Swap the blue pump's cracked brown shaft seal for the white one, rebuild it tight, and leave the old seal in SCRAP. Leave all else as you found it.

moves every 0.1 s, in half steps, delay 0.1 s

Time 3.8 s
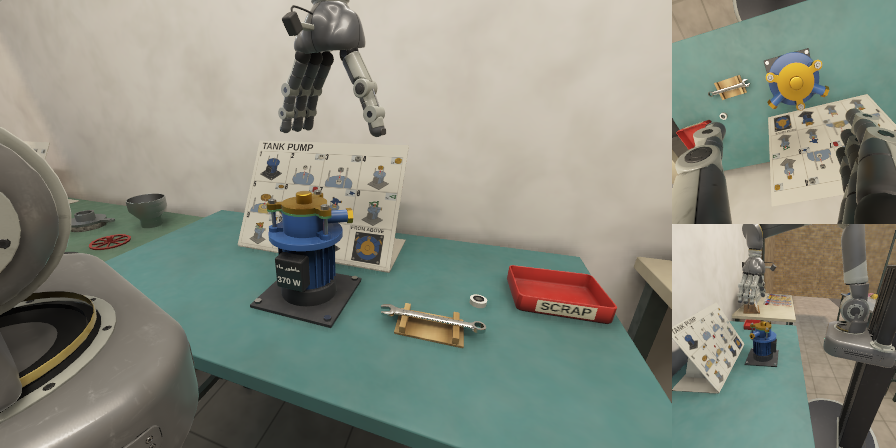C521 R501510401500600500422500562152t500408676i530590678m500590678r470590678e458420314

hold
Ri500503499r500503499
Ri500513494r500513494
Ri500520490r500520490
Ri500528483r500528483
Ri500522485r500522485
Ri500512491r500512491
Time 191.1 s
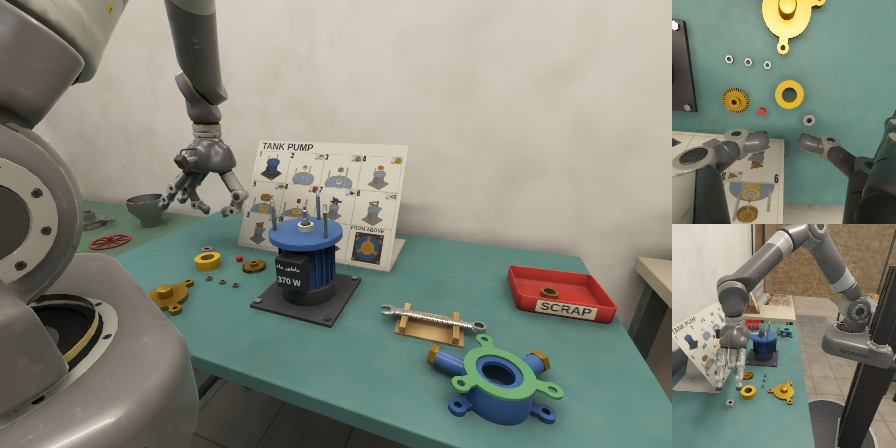C521 R426566435495600500405495530035t500470658i530625657m500528660r470625657e459443358

R442572538
R457576531
R476564517
R493548507
R499526502
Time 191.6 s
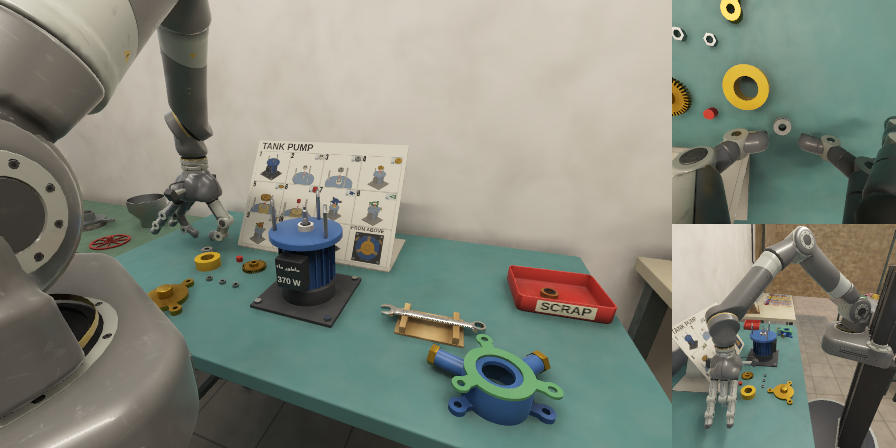C521 R415584442495600500404495529035t500470658i530625657m500528660r470625657e454456370

R500508500503498500500
hold
hold
R503500500
hold
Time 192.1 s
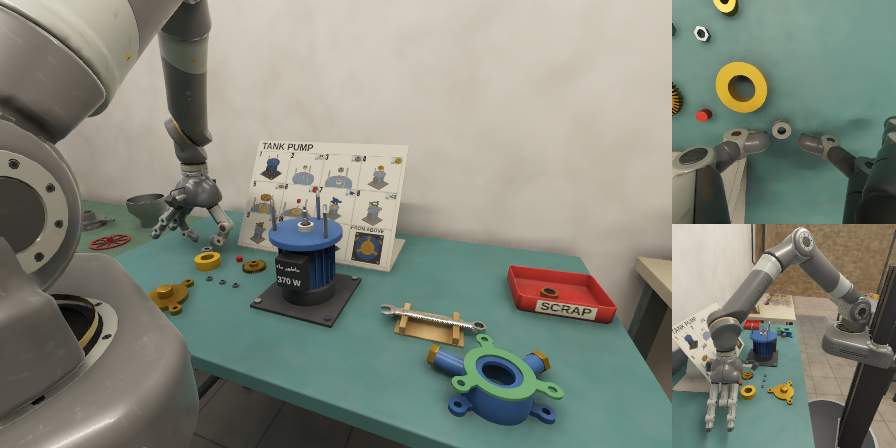C521 R415585442495600501404495528035t500470658i530625657m500528660r470625657e453456370

hold
hold
R502510501t500501500m500499500
R502518501
R502524501
R503526500
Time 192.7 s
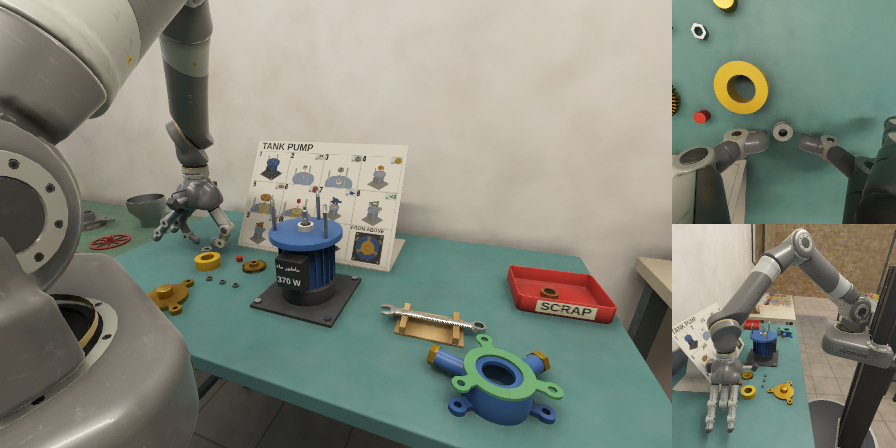C521 R416588442495600501404495528034t500470658i530625657m500527660r470625657e453458372

R501522498
R500514500
R500506500
hold
hold
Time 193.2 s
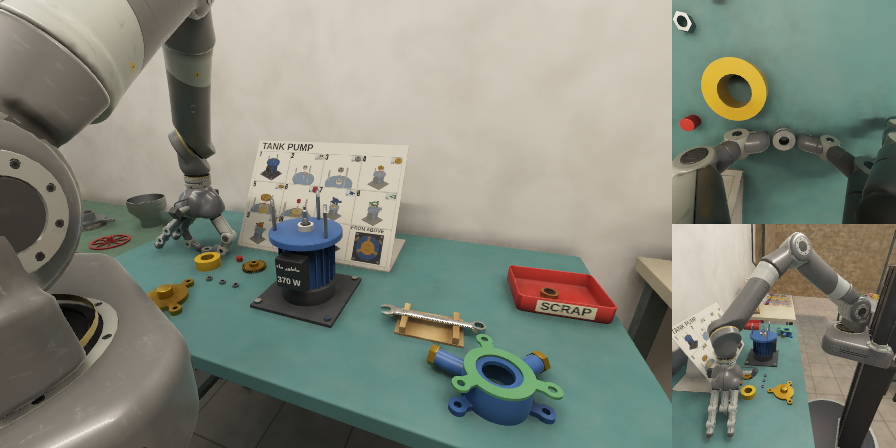C521 R416592442495600501404495528033t500470658i530625657m500527660r470625657e453460373

Rt500504500m500495500
hold
Rt500504500m500495500
Rt500504500m500495500
Rt500499500m500499500
Rt500500499i500498502m500497498r500499501
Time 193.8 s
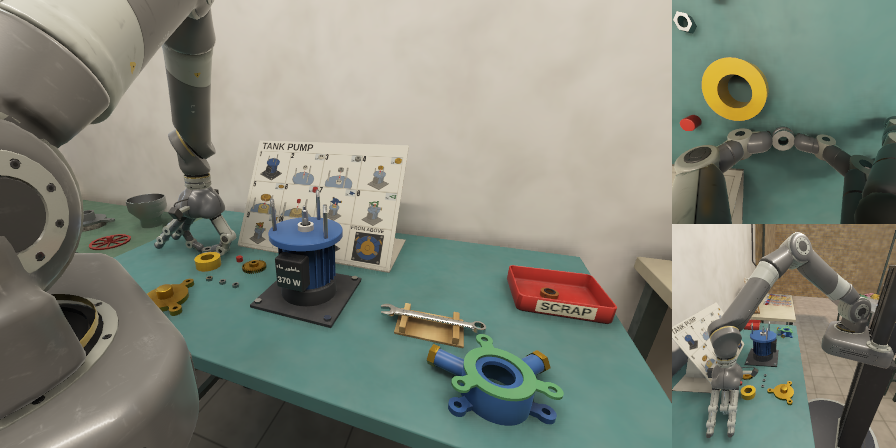C521 R416592442495600501404495528024t500474658i530625657m500522661r470625657e453460373

Rt500502498i500493506m500494496r500495504
Rt500504498i500493506m500492496r500492506
Ri500492506m500494497r500493506
Rt500505498i500492506m500493498r500492506
Ri500492506r500492506
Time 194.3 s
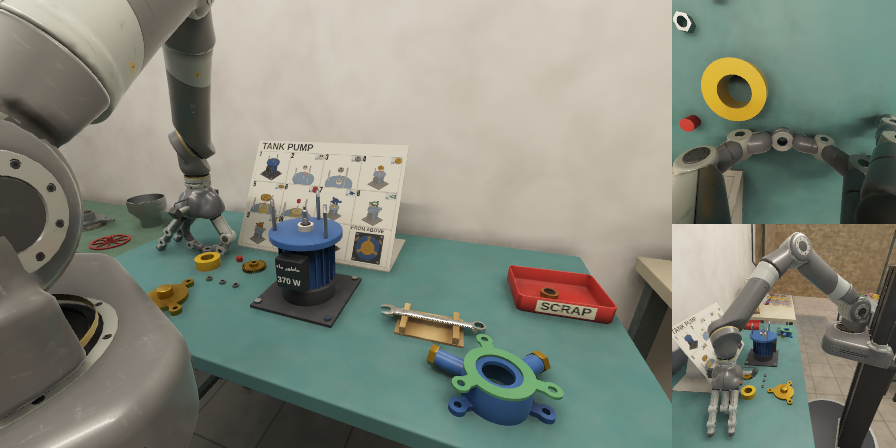C521 R416592442495600501404495528023t500474657i530617664m500520659r470618663e453460373

Ri500492505r500492506
Ri500492505r500492505
R500492500t500505498i500492505m500493497r500492505
R501480498i500492505r500495503
R508462496i500492505r500494503
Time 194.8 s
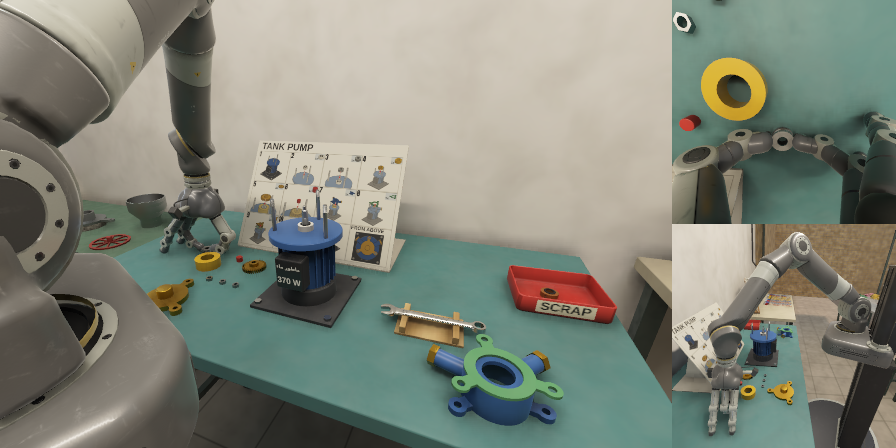C521 R416591442495600502404495528022t500474657i530607670m500520660r470607670e453459373

R517440490500502500500i500493503
R529426479r500495502
R545422468i500497501r500495502
R556422461498502499500i500497501r500495502
R564428457498504499500r500495502
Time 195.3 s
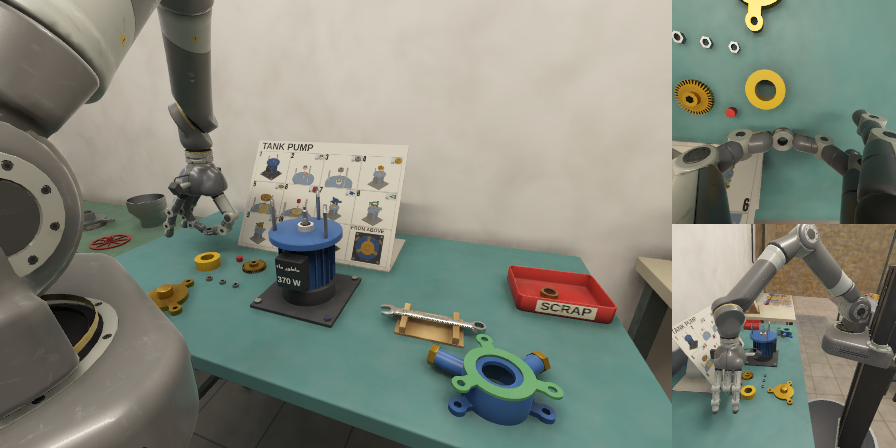C521 R422575438495600502404495529022t500474657i530597675m500520660r470599674e458448363

R569432453
R574438450497502500500
R574442450497504500500
R577446449
R578448447498504499500
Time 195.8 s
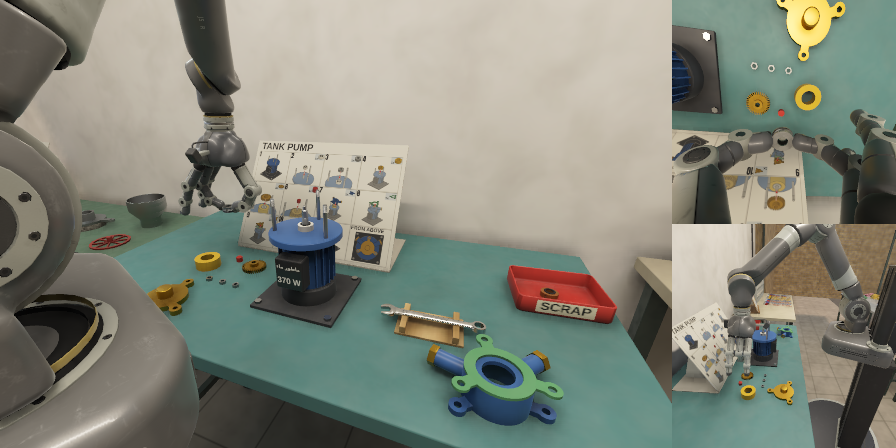C521 R442556425495600502405495531022t500474657i530595676m500520660r470595676e464433343

R579450446
R581454447497504500500
R582458445
R583462444498502499500
R583464444498502499500
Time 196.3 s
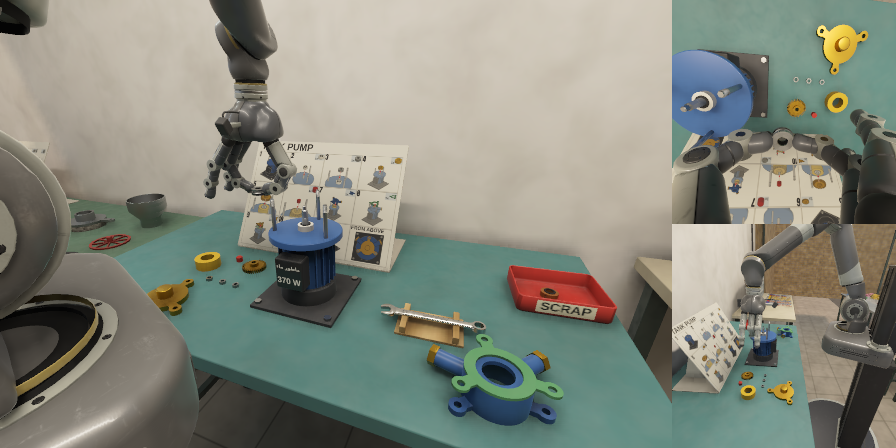C521 R466542408495600502406495534022t500474657i530595676m500520660r470595676e464422319

R583472444
R584486446498504499500
R564504457
R533524477
R512530494
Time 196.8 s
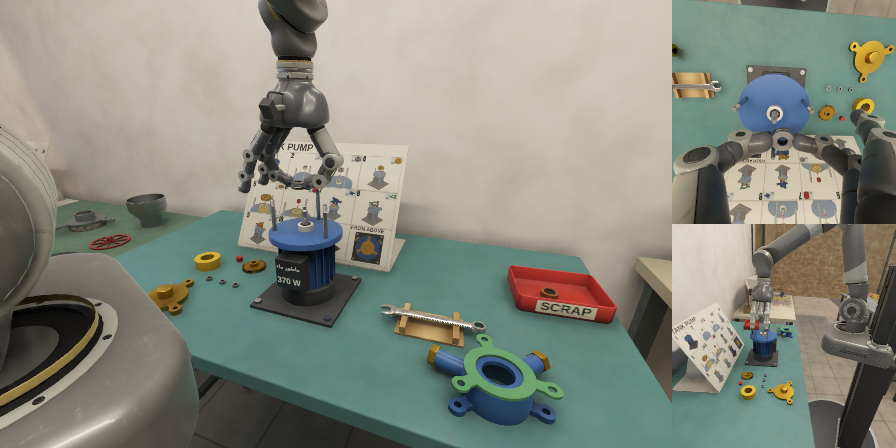C521 R487538394496600503407495536022t500474657i530595676m500520660r470595676e463420312

R503516500
R500502500498500499500
hold
hold
hold
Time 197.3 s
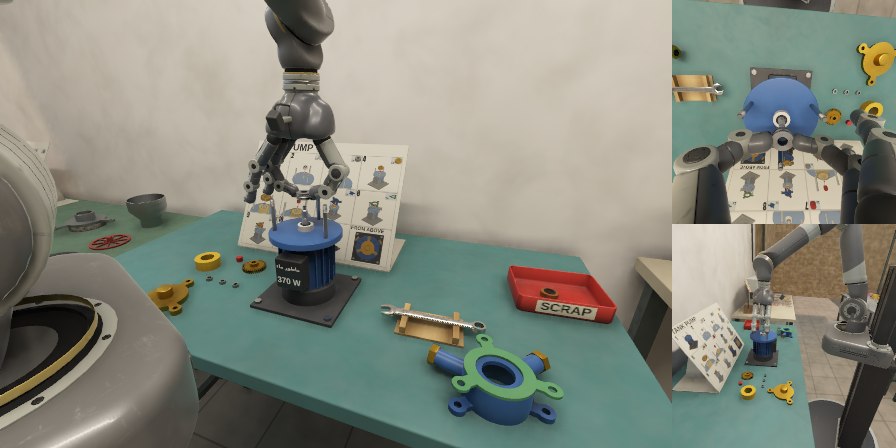C521 R487541394496600501407496536022t500474657i530595676m500520660r470595676e464421313

hold
hold
R500504497500500497500
R498508496501500496500
R498518499
R500526500
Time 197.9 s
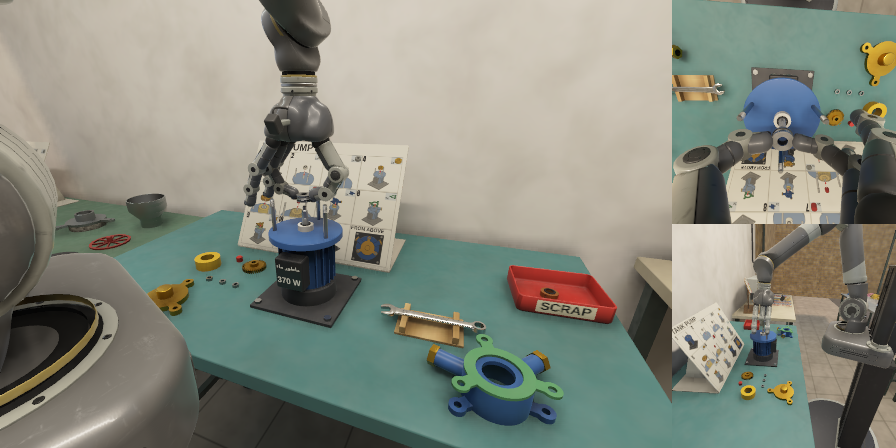C521 R487543394498600502407498536022t500474657i530595676m500520660r470595676e463420313

R500526500
R498520499
hold
hold
hold
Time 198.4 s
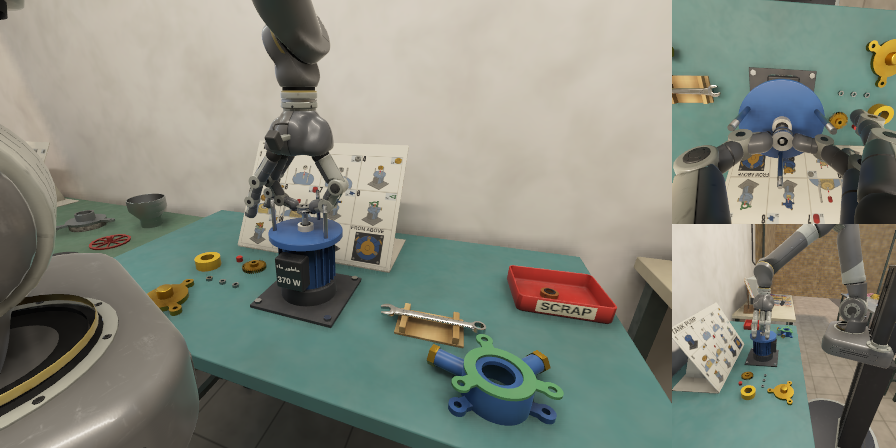C521 R487548394498600502407498536022t500474657i530595676m500520660r470595676e466421315

hold
R500516500
R500530500
R500528500
R501518498
R501508498
